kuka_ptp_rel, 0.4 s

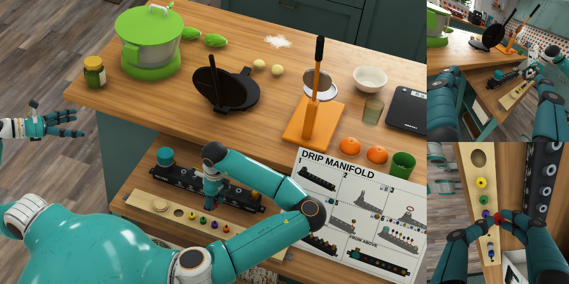R joints 117 71 -64 126 -80 94 -97, 429 -145 892, 10 0 -99, 99 0 10, 9, tips 0 -14 144, 12 12 146, -12 13 146. L joints 33 49 59 133 -72 80 -81, 407 301 1054, 65 -75 -14, -68 -65 33, 126, tips 0 75 145, 12 -74 147, -12 -74 147. Torso joints 333. Base. Camera -696 -577 2365, 66 26 -71, 40 -92 3

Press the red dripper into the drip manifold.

R: PTP_REL {A1 4.37, A2 -15.86, A3 -3.56, A4 -11.87, A5 -3.05, A6 0.99, A7 4.03}
R: GRIP(0.0)
L: PTP_REL {A1 -0.06, A2 -0.12, A3 -0.06, A4 -0.01, A5 -0.05, A6 0.03, A7 -0.11}
